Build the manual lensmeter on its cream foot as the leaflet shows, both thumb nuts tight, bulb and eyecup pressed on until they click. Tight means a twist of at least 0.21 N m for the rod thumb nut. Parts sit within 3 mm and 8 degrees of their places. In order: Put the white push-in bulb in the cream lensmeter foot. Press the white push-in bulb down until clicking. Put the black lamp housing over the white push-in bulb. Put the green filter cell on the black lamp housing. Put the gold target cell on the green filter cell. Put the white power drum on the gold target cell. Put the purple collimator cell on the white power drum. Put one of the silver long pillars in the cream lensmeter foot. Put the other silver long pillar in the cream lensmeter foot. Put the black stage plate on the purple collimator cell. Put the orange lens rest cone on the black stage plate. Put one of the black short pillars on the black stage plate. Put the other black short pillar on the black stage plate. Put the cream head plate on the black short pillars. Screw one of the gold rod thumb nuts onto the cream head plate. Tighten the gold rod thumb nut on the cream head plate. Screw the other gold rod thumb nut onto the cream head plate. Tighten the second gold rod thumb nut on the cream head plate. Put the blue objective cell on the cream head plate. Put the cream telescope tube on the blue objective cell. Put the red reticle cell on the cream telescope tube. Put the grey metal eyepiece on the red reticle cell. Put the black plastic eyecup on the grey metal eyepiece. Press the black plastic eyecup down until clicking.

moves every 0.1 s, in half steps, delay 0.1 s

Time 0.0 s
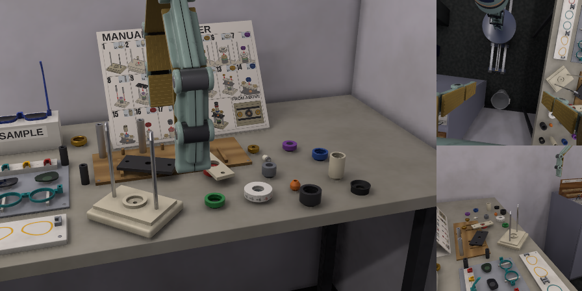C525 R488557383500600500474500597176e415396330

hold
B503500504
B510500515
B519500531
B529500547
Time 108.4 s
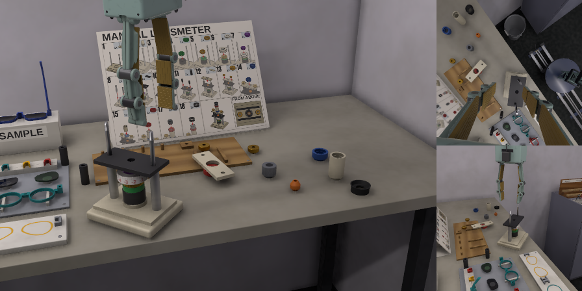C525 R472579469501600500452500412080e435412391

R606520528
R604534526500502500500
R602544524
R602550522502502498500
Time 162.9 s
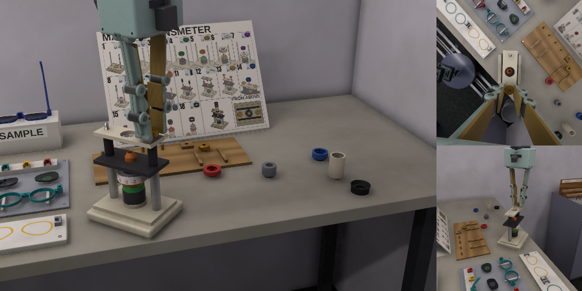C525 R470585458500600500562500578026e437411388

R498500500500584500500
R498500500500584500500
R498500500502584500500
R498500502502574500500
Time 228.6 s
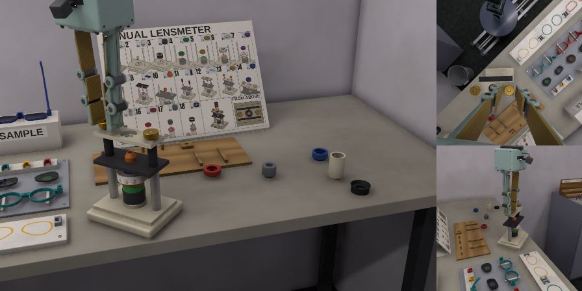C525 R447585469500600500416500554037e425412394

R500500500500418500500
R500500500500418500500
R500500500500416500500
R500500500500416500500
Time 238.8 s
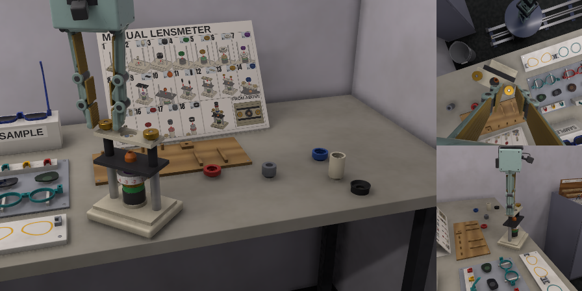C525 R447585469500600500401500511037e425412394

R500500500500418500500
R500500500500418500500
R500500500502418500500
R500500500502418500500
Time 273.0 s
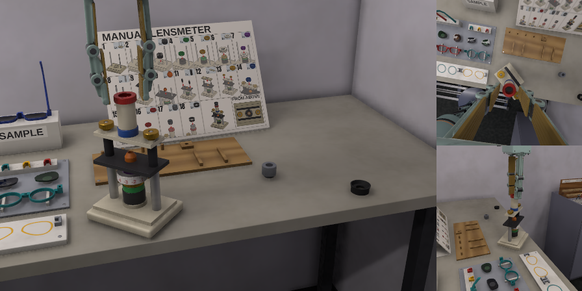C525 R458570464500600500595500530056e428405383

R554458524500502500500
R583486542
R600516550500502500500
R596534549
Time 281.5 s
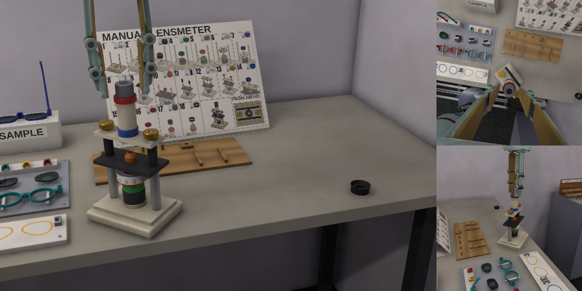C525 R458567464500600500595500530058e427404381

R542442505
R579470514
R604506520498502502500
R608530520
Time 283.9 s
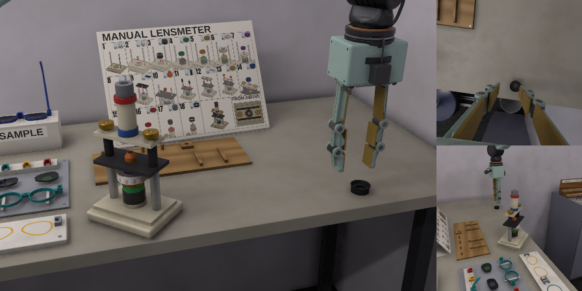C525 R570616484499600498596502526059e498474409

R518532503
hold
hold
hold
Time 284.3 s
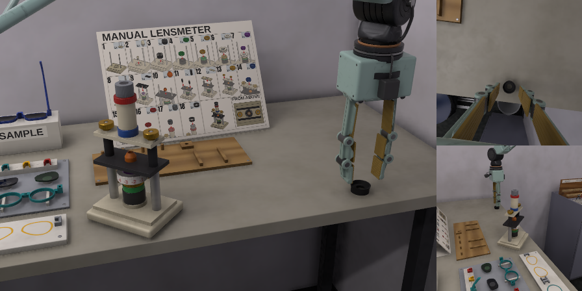C525 R574622484500600500597500526058e502481410

R500518502
R498532502
R498538502
R500530500
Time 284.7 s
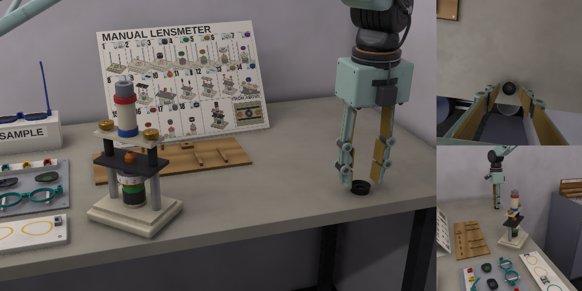C525 R574626485500600500597500526059e502482411

R502516500
hold
hold
hold
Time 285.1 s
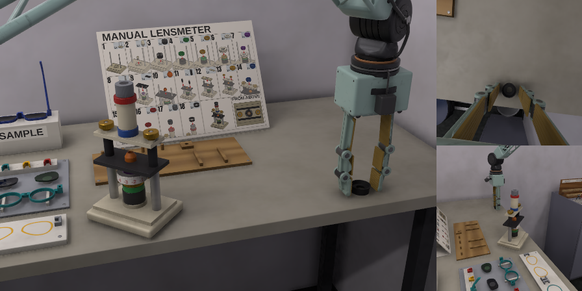C525 R574629485500600500597500526058e503485411

hold
R500500500500500500460
R500500500500500500460
R500500500500500500460
R498500500500500500460
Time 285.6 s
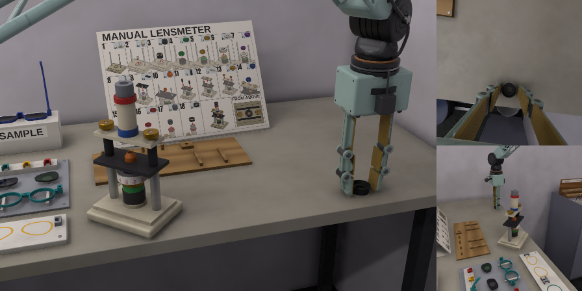C525 R574629485500600500597500526046e503485411

R498500500500500500490
R500500500500500500490
R500500500500500500490
R500500500
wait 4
R492474499
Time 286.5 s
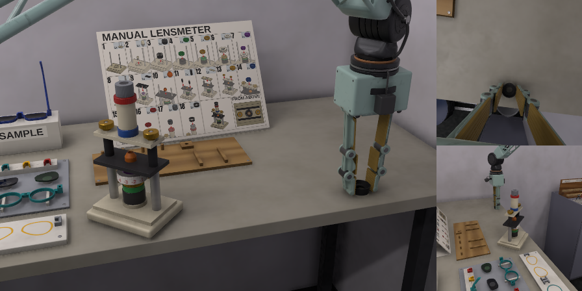C525 R574629485501600500597500526039e503485411

R480448496
R449432490
R423440486498498500500
R406444483
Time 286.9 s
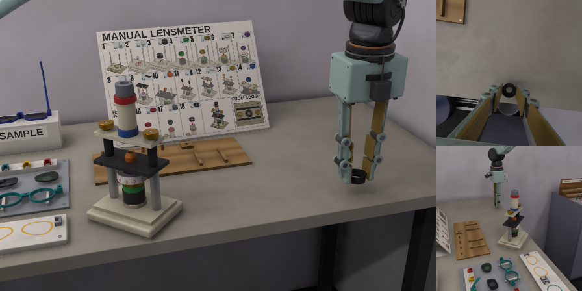C525 R569621484501600501597499526039e498475409

R402444483
R402448483
R402448481
R402444481
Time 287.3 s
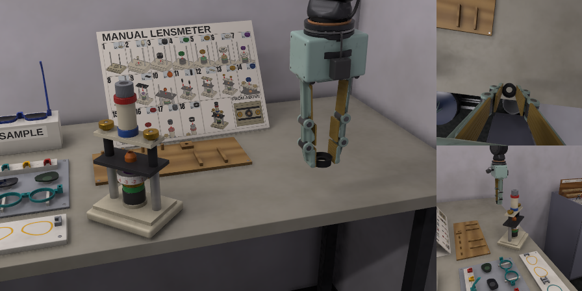C525 R549609480503600501596497526039e485455407

R404442481498498504500
R406440483
R410438483
R410436483496498506500
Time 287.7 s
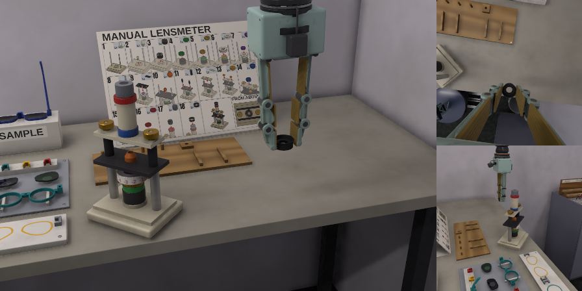C525 R529597476503600502596497527039e471438402

R412434483
R413432485
R415430485
R415430485
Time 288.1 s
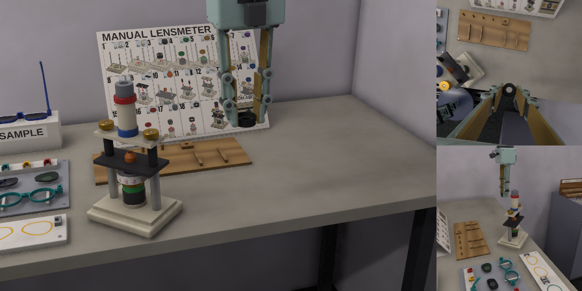C525 R510583473502600502596498528039e458424395

R415430485496498504500
R411434485
R409438485
R404444483498498502500
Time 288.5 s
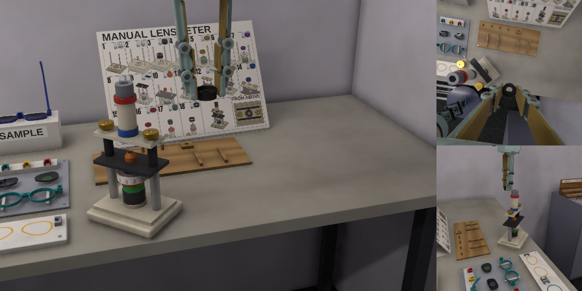C525 R492569469502600501596498529039e445412387

R402452483
R398464484498498504500
R400480484
R419500486
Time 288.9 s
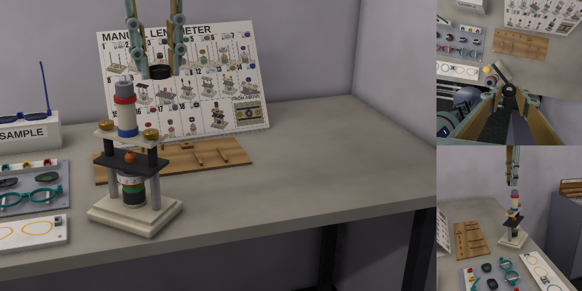C525 R471559465502600501595498530039e431403378

R443514490
R474514498
hold
hold
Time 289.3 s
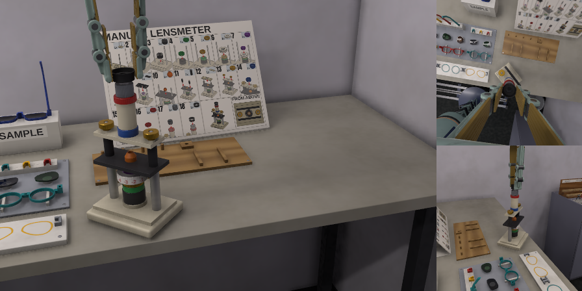C525 R458560463501600501595499530039e425401377

hold
hold
R498504502
R498510502
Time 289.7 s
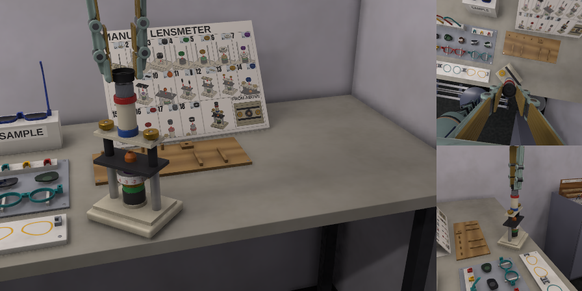C525 R459560463500600500595500530039e426401377

R500512502
R500512500
R500510500
R500510500
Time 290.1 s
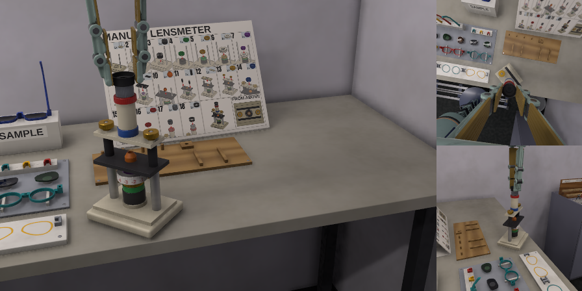C525 R458562464500600500595500530039e426402378

R500506500
hold
hold
R500506500498500500512
hold
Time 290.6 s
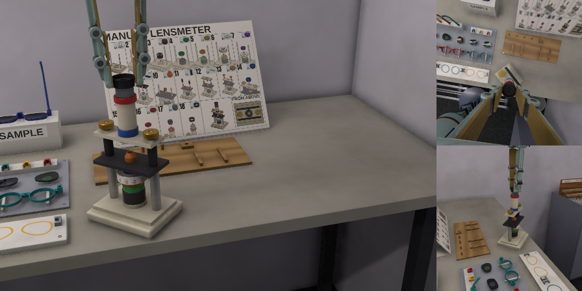C525 R458563464500600500595500530039e426402379

hold
hold
hold
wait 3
R500488500
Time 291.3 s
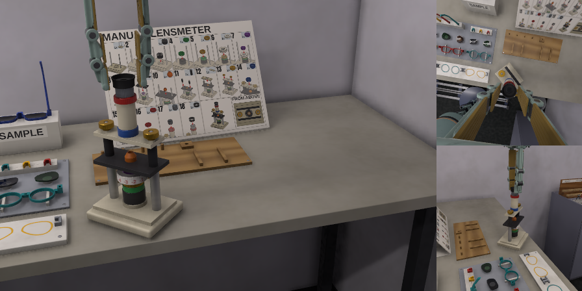C525 R458563464500600500595500530051e426403379

R498478502
R498474500
R500480502
R500488500
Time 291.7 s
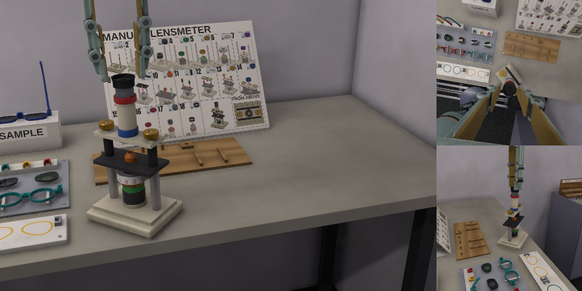C525 R458559464500600500595500530051e425402377

hold
hold
hold
R500500500500500500475
hold
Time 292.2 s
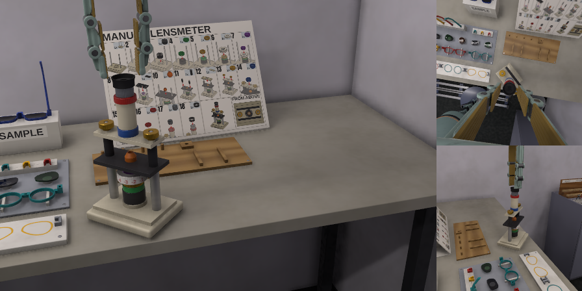C525 R458558464500600500595500530051e425401377

hold
hold
hold
hold
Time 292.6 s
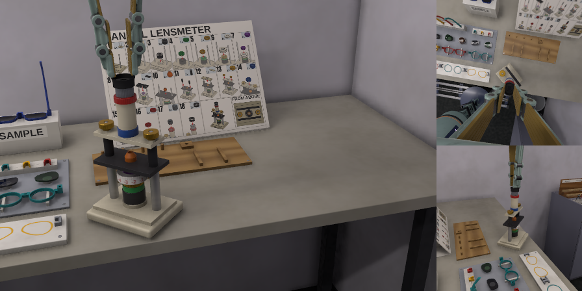C525 R458558464500600500595500530026e425401377

hold
R500506502
R500514502
R500520502
R500520500
R500526498
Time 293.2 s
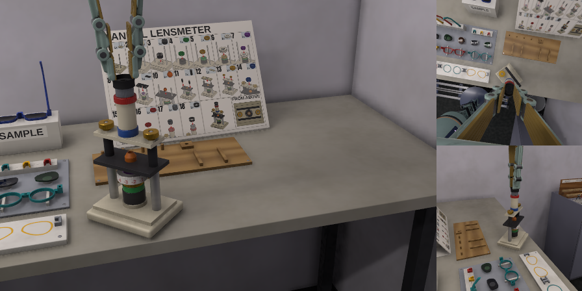C525 R458560464500600500595500530026e426402378

R500532500
R500534500
hold
hold
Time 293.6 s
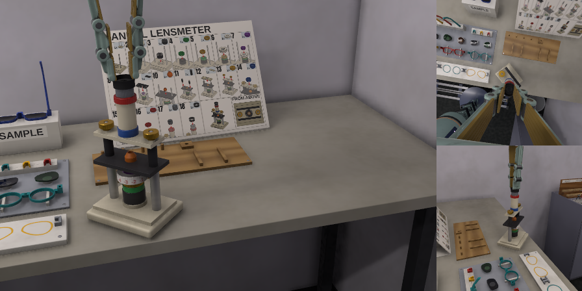C525 R458560464500600500595500530026e426402378

R500516500
R500500500
R500484498
R500472498
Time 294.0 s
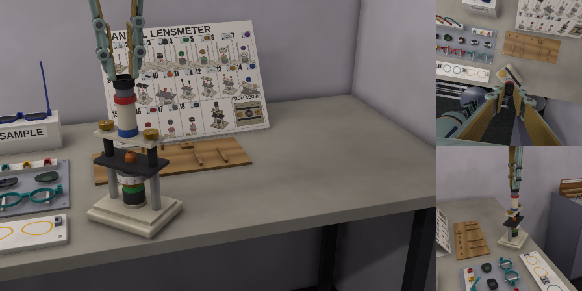C525 R458559464500600499595500530026e425402378

R500474500
hold
hold
hold
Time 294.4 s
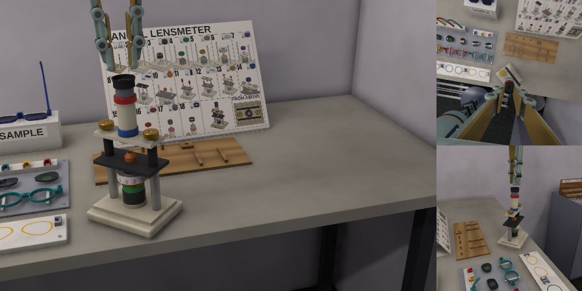C525 R458556464500600500595500530026e425401375

R495472486500500500540
R488444471500500500540
R475434440500500500540
R468448420500500500540
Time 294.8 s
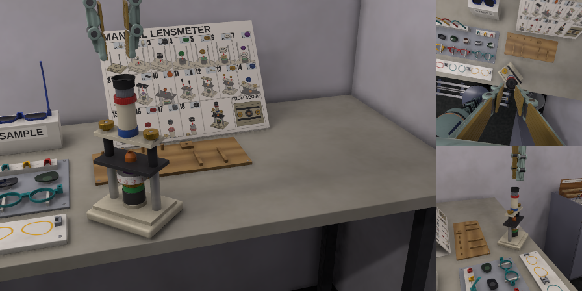C525 R457548460500600500595500530040e423398371

R463466407498500500533
R463474405
R468488424
R478494446
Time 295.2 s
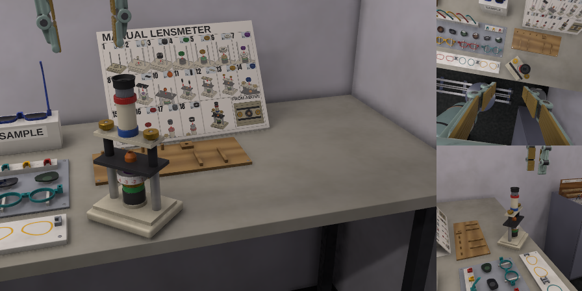C525 R449541441501600501595499530080e415389352

R490498473
hold
hold
R500502500
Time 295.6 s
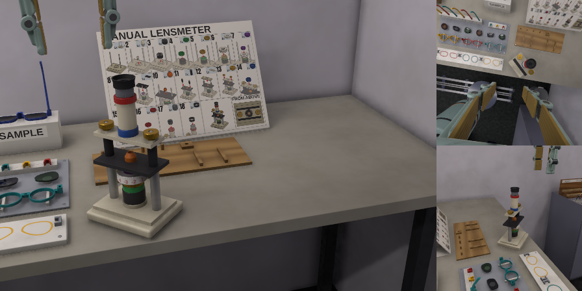C525 R447540436501600500595499530080e413387346

hold
hold
hold
hold
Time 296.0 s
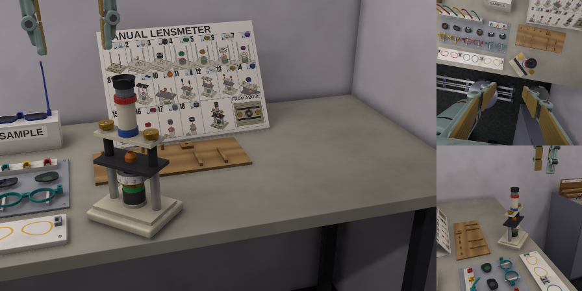C525 R447541436500600499595500530080e413387346

hold
hold
hold
hold
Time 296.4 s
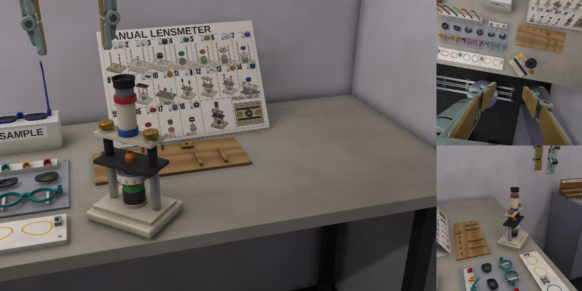C525 R447541436500600499595500530080e413388347

done
